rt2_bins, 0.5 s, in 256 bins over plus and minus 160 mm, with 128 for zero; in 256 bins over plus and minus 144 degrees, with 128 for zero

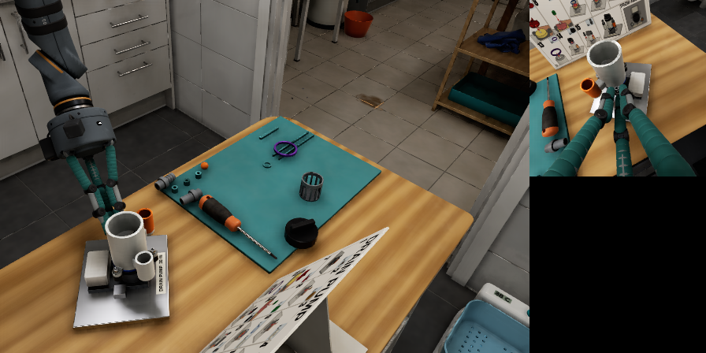R 372 362 90, 72 -21 -66, 7 -92 38, 11. Base. Camera 875 120 672, -46 60 -65, 74 67 8

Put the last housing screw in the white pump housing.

0 132 127 121 128 128 128 240 128 128 128
